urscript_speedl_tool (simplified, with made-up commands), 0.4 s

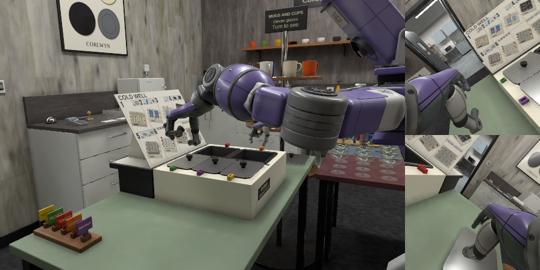R 277 331 1462, -15 99 6, -90 -16 41, 32, tips 15 14 124, 15 79 125, 6 43 74, -10 40 66. L -67 183 812, -15 99 8, 86 17 -48, 29, tips 16 -16 107, 16 -78 107, 6 -43 74, -10 -40 66. Base. Camera 426, 0 19 98, 100 2 0

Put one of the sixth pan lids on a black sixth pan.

right: speedl(in_tool([-0.161, 0.017, 0.057, -0.01, 0.00, -0.02]), a=5)
right: rq_move(170)
right: set_thumb([0.000, 0.000, 0.000])
right: set_index([0.000, 0.000, 0.000])
right: set_middle([0.000, 0.000, 0.000])
right: set_ring([0.000, 0.000, 0.000])
left: speedl(in_tool([0.000, 0.000, 0.000, 0.00, 0.00, 0.00]), a=5)
left: rq_move(178)
left: set_thumb([0.000, 0.000, 0.000])
left: set_index([0.000, 0.000, 0.000])
left: set_middle([0.000, 0.000, 0.000])
left: set_ring([0.000, 0.000, 0.000])
set_base([0.000, 0.000, 0.000])
